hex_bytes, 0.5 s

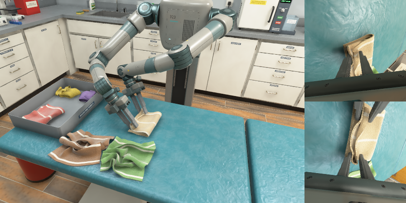R -82 692 791, 56 81 -18, 76 -59 -26, 26. L -34 690 907, 42 78 -46, 78 -57 -26, 26. Base. Camera 724, 1 56 83, 100 -3 0

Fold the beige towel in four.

7FE6C472EADD7EE7F8CCC7C16A8755B3B7EF6EFCC3800800800
